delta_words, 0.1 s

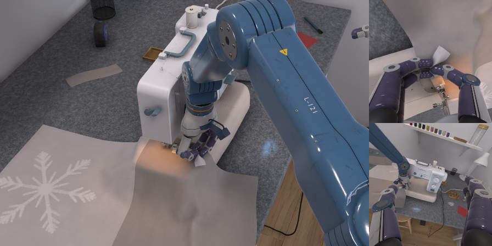R 326 548 905, -89 29 35, 27 -28 92, 126, tips 0 -75 146, 12 74 147, -12 74 147. L -11 904 850, -7 100 -1, -72 -6 -69, 0, tips 0 8 130, 12 -3 131, -12 -2 131. Camera 1732, -3 69 73, 100 4 0

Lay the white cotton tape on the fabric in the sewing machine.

R right 0 tipaway 0 L left 8 up 2 away 6 tipaway 2 ccw 1 tipleft 5t500497498i500502499m500503498
